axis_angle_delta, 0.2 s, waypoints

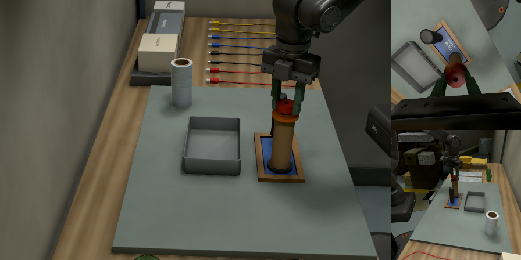R 483 57 186, 0 1 -100, -68 73 0, 38. Camera 914 1024 755, -20 -83 -52, -97 23 1

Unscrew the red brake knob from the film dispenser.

position: 0.0 -0.1 0.0; rotation: -0.02 -0.01 1.00 29.0; gripper: 0.0
